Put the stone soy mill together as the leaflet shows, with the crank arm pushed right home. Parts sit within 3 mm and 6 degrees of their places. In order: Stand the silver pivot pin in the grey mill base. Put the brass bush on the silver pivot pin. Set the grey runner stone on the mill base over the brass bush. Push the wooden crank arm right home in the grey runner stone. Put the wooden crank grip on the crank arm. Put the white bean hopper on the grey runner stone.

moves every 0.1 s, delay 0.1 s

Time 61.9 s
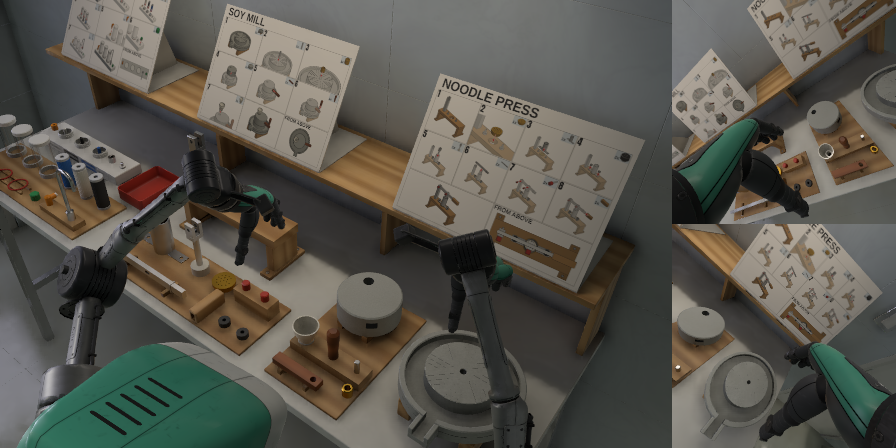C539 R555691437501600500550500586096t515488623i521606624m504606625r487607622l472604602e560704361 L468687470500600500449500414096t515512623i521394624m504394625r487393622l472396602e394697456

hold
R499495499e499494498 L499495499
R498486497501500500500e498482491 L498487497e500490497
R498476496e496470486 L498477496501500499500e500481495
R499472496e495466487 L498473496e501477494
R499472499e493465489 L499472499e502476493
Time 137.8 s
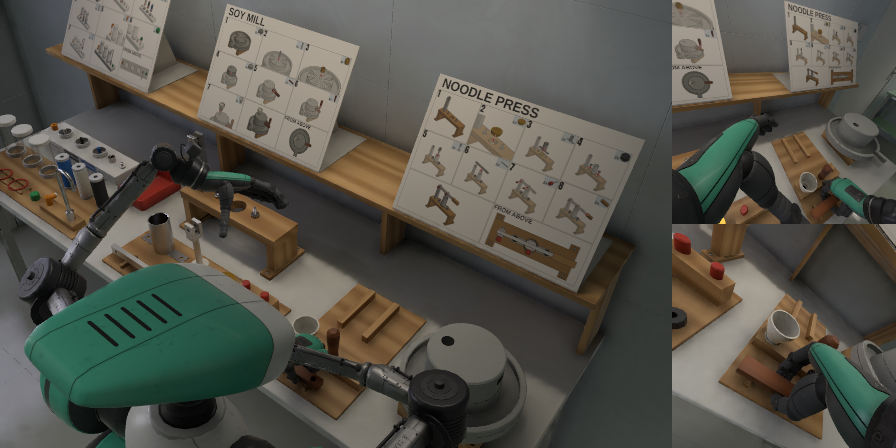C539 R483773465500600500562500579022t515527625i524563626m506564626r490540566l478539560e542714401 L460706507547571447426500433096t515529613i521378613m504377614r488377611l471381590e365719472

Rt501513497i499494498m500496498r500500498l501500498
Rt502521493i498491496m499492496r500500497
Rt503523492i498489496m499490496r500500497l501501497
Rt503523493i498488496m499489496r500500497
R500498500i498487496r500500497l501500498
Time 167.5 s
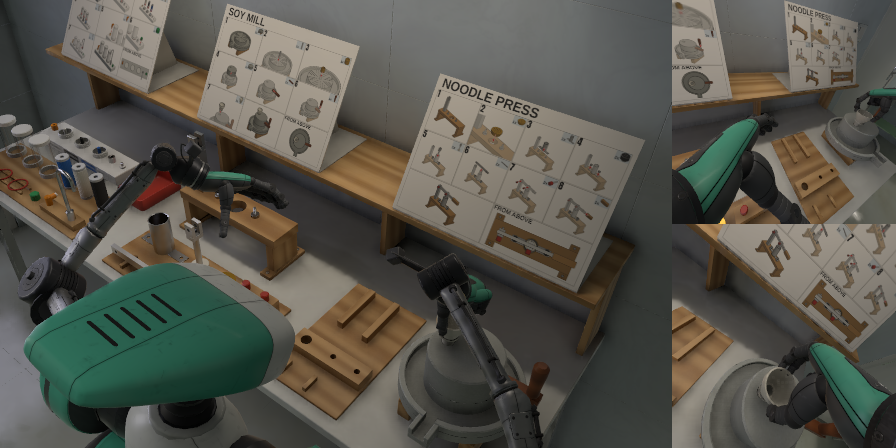C539 R556723457500600500561500579052t515511624i524579625m506578625r490542556l478542551e567698359 L461706507547571447426500433096t515529613i521378613m504377614r488377611l471381590e365719472

R500510500
R500510500
R500507499
hold
hold
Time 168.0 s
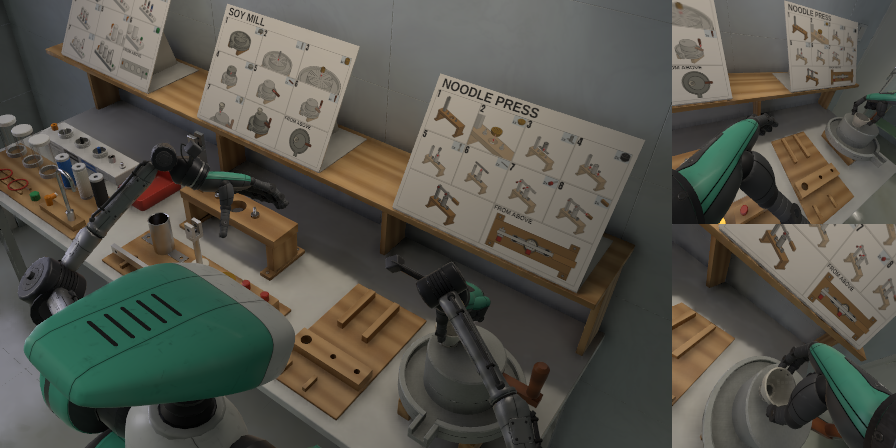C539 R556727457500600500561500579052t515511624i524579625m506578625r490542556l478542551e567700358 L461706507547571447426500433096t515529613i521378613m504377614r488377611l471381590e365719472

R500500500t501511499i499494500m500495499
R500499500t500504500i500498500m500498500
R500498500t500499500i500501500m500501500
R500496500t500499500i500501500m500501500
R500488500t500498500i500502500m500502500
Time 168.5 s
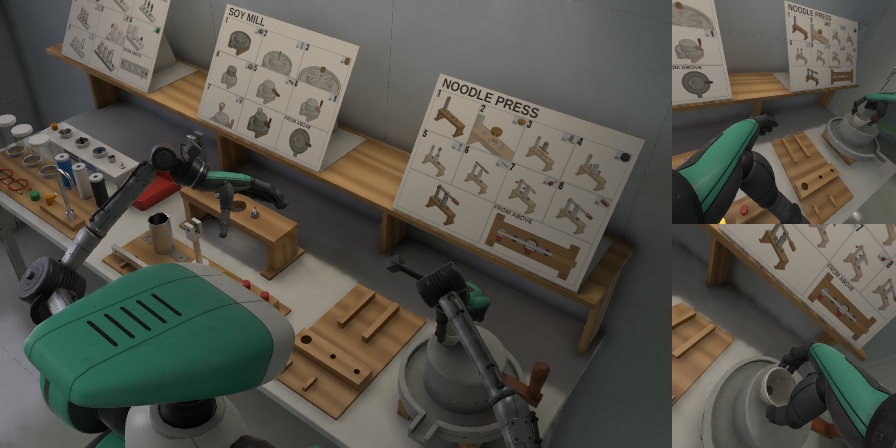C539 R556727457500600500561500579055t515510624i525580625m506580625r490542556l478542551e567700358 L461706507547571447426500433096t515529613i521378613m504377614r488377611l471381590e365719472

R500479499t500498500i500502500m500502500
R499467499t500495500i500506500m500507500r500499501l500499501e498484504
R497460497t500491500i500511500m500512500r500497503l500500503
R488464486t500488500i499514500m500514500r500499506l500499504
R479474475t500492500r500499504l501498506
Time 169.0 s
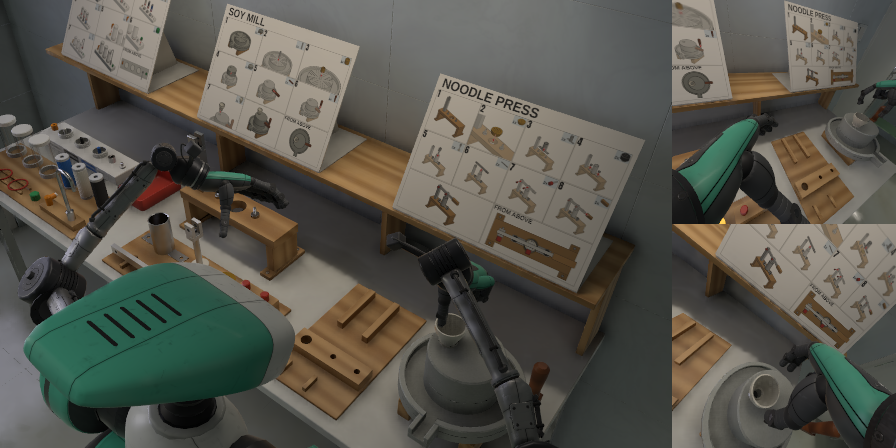C539 R555712456500600500562500579073t515502625i525590626m506590626r490540559l478542553e566694360 L460706507547571447426500433096t515529613i521378613m504377614r488377611l471381590e365719472

R474485467r500500503l501498503
R471493463r500500502l500500502
R471498463r500500502l500500502e502497478
R473499466r500500502
R479499474r500500502
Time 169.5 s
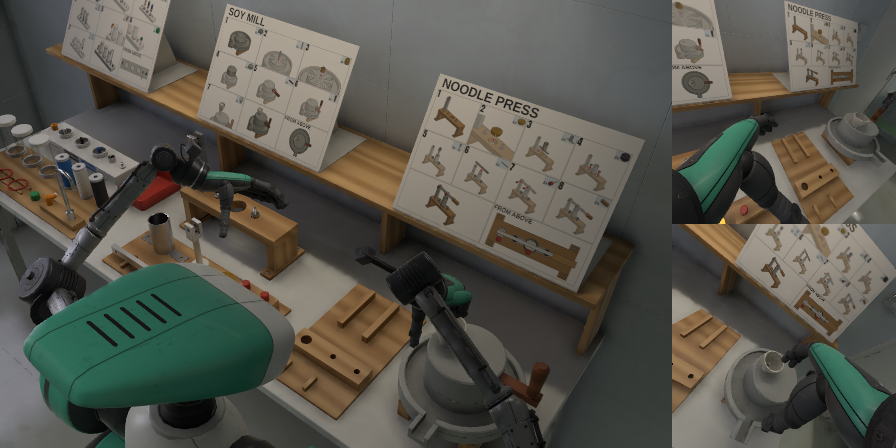C539 R541707438500600501562499579086t515496625i524597626m506597625r490540564l478540558e567692351 L461706507547570447426500433096t515529613i521378613m504377614r488377611l471381590e365719472

R485499482r500500502l501499501
R492500491
R497500496
hold
R500500500
R502500500t500502500i500498500m500498500
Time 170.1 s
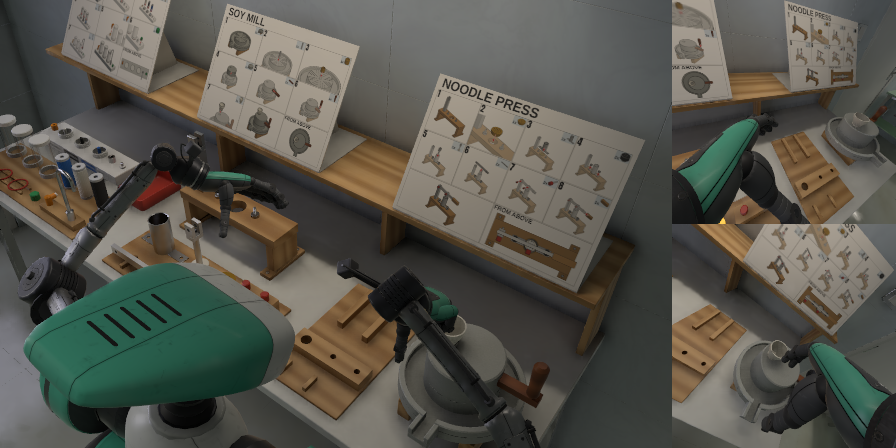C539 R535706431500600500562500579086t515496625i524597626m506597625r490540566l479539560e567691348 L461706507547571447426500433096t515529613i521378613m504377614r488377611l471381590e365719472

R511501497502500502500t500508500i500492500m500492500
R522501492504500505500t500511500i500489500m500488500
R535502487506500508500t499511500i500489500m500488500
R545503485508500510500t499510500i500489500m500488500
R550504484509500510500t500510500i500495500m500495500
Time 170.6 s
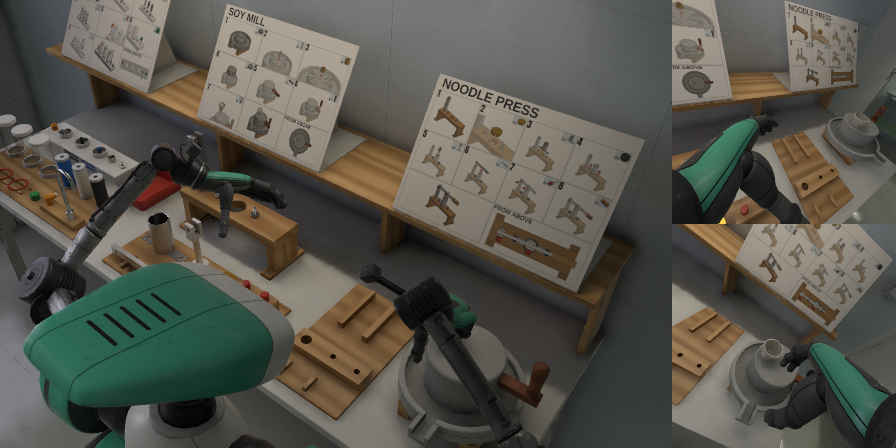C539 R544707429493600505561500579064t515507625i524586626m506585626r490540566l479539560e567695337 L460706507547570447426500433096t515529613i521378613m504377614r488377611l471381590e365719472

R550504483509500510500i500495500m500495500
R550503483509501511500t500502500i500496500
R551504483509501511500i500499500m500499500
R550506484510500511500t500505499i500497499m500497499r500501499l500500499
R549510486510500511500t500502500i500499500m500499500r500501500l500500499
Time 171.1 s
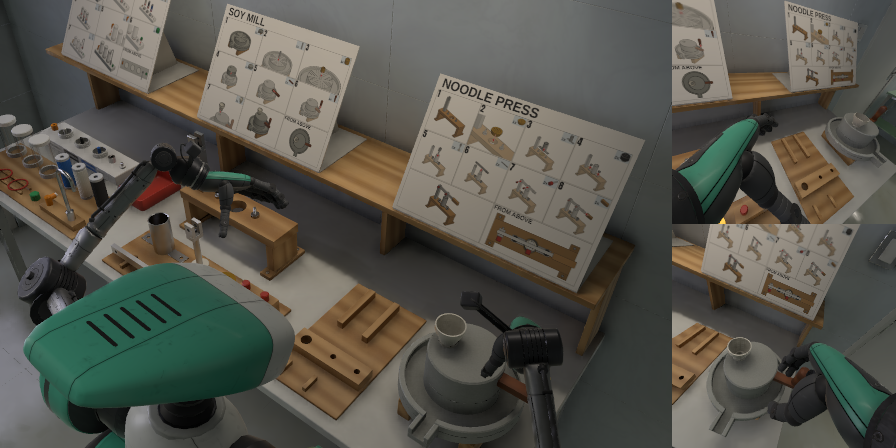C539 R570709421473594520562500579047t515515625i524577626m506577626r490540566l479539560e561700315 L460706507547570447426500433096t515529613i521378613m504377614r488377611l471381590e365719472

R546516489509501511500t500503500i500497500m500498500
R542521493508501510500t500499500i500501500m500501500r500500501l500500501
R536528497507500509500i500501500
R529534501506500508500i500501500
R523537505506501507500
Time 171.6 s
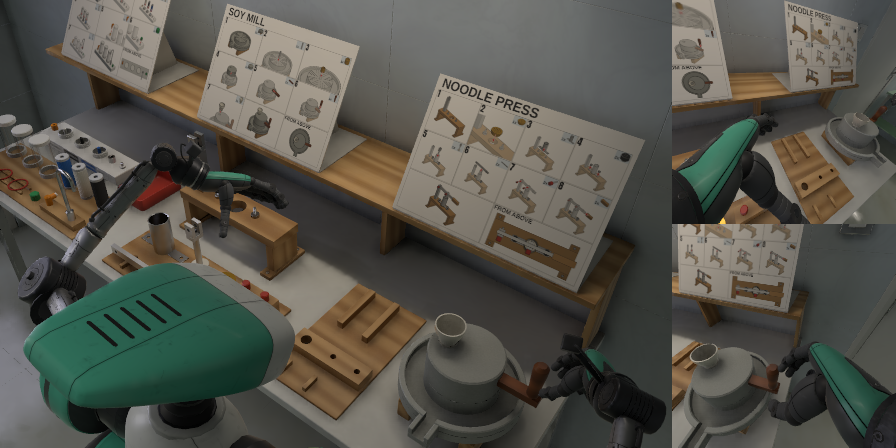C539 R592718417455583534561500579044t515518624i524576625m506576625r490540566l479539560e559702310 L461706507547571447426500433096t515529613i521378613m504377614r488377611l471381590e365719472

R518537507505501506500
R511534508504500504500
R502529509503500502500
R495521509
R492514508
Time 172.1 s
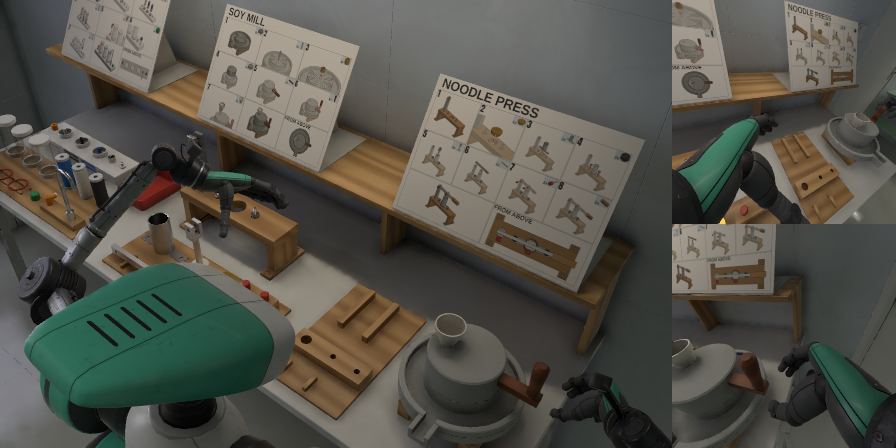C539 R600736421447575541561500579044t515518624i524576625m506577625r490540566l478539560e561706314 L461706507547571447426500433096t515529613i521378613m504377614r488377611l471381590e365719472

R494508504
hold
hold
hold
R496503503
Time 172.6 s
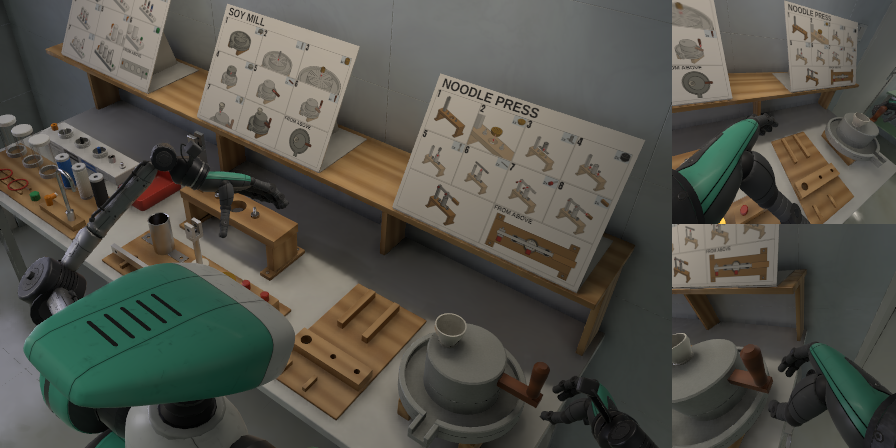C539 R598740423448575541562500579044t515518624i524576625m506577625r490540566l478539560e561707314 L461706507547571447426500433096t515529613i521378613m504377614r488377611l471381590e365719472

R492507505
R491509506500500501500
R492509506
R492508504
R493505501
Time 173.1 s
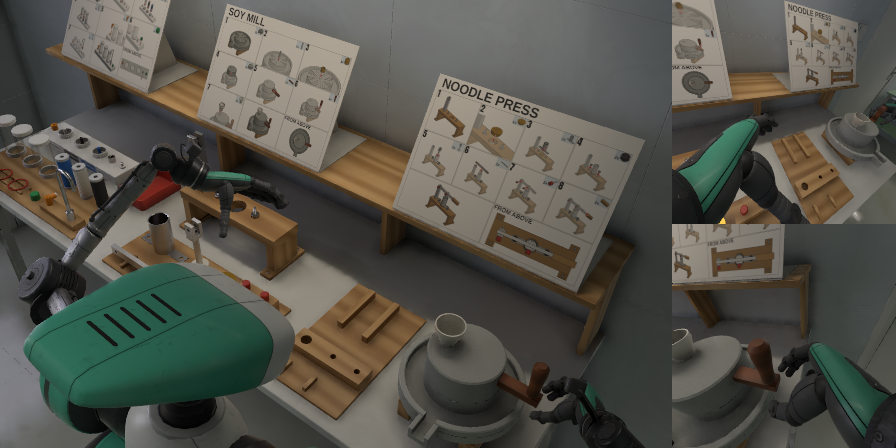C539 R594744426447574541562500579044t515518624i524576625m506577625r490540566l478539560e561708314 L461706507547571447426500433096t515529613i521378613m504377614r488377611l471381590e365719472

R496502498
R497501498
R498500498
hold
hold
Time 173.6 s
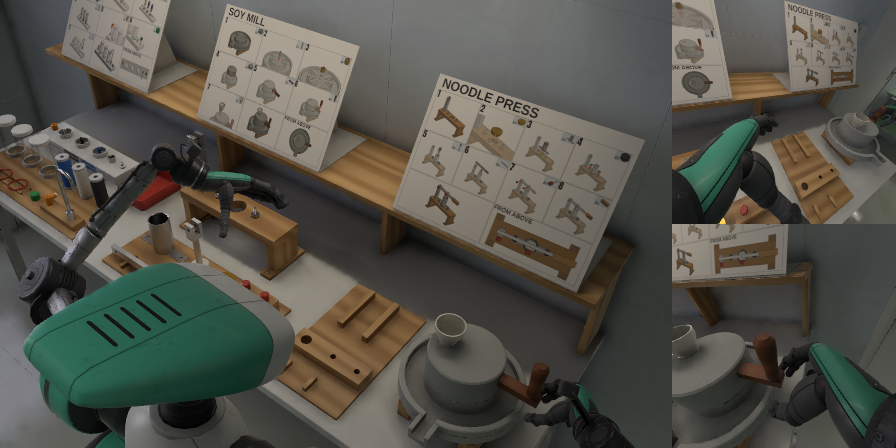C539 R592745425447574541562500579044t515518624i524576625m506577625r490540566l478539560e560707313 L461706507547571447426500433096t515529613i521378613m504377614r488377611l471381590e365719472

hold
R503499502t500494500i500506500m500505500
R506497503t500488500i500511500m500511500
R509491499t500488500i500512500m500512500
R511484494i500507500
R514478489m500503500
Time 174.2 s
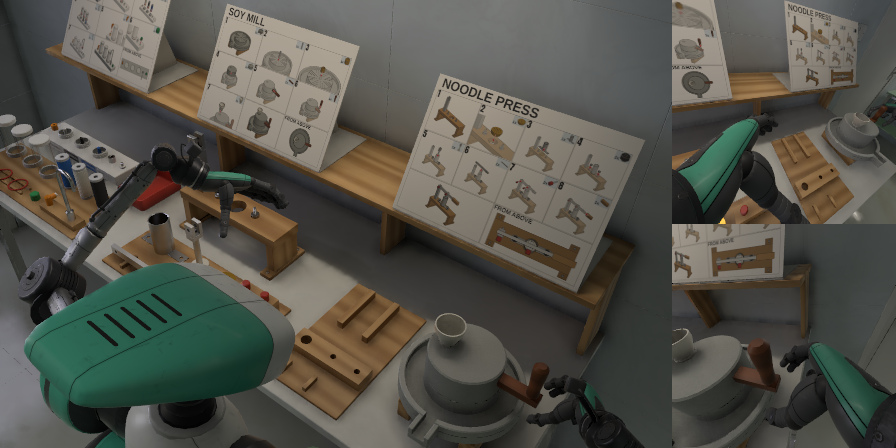C539 R595743425447574541562500579067t515506624i524588625m506588625r490540566l478539560e561708314 L461706507547571447426500433096t515529613i521378613m504377614r488377611l471381590e365719472

R514475485
R511470480
R508465476
R505464474
R503467476
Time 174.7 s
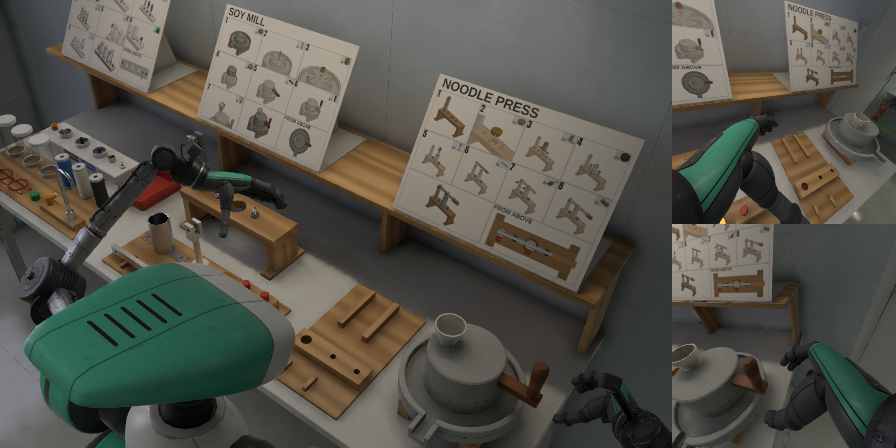C539 R601728415447574542562500579070t515504624i524589625m506589625r490540566l478539560e559705312 L461706507547571447426500433096t515529613i521378613m504377614r488377611l471381590e365719472

R502473481
R501481486
R501490493
hold
hold
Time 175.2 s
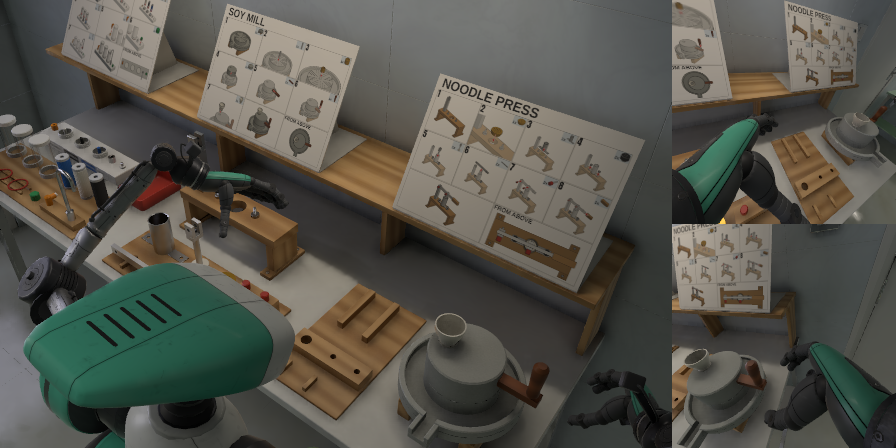C539 R602717408447574541562500579070t515504624i524589625m506589625r490540566l478539560e557702308 L460706507547571447426500433096t515529613i521378613m504377614r488377611l471381590e365719472

hold
hold
hold
hold
hold
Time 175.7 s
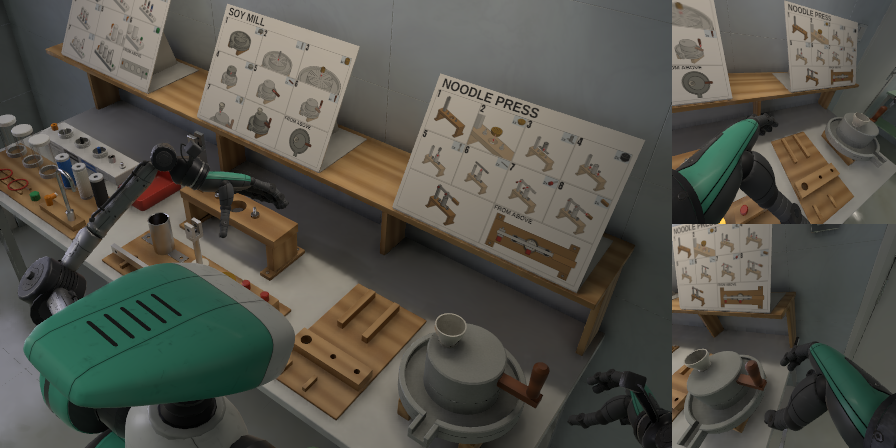C539 R602717408447574541562500579070t515504624i524589625m506589625r490540566l478539560e557702308 L461706507547571447426500433096t515529613i521378613m504377614r488377611l471381590e365719472

hold
hold
hold
hold
hold
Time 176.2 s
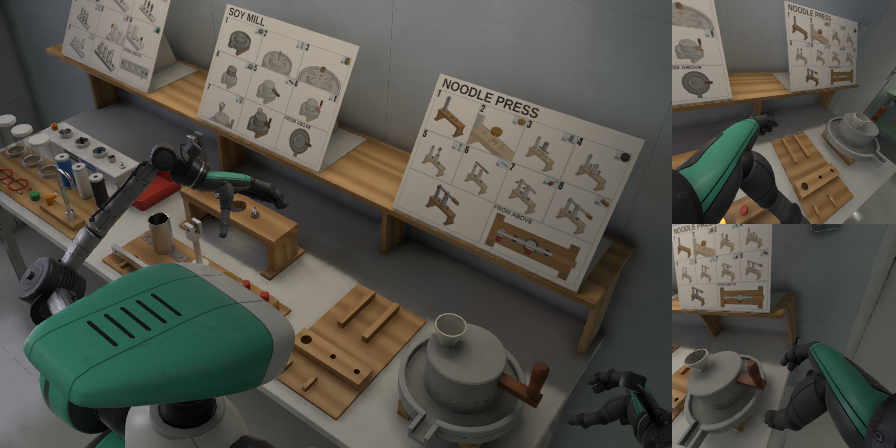C539 R602717408447574541562500579070t515504624i524589625m506589625r490540566l478539560e557702308 L461706507547571447426500433096t515529613i521378613m504377614r488377611l471381590e365719472

done
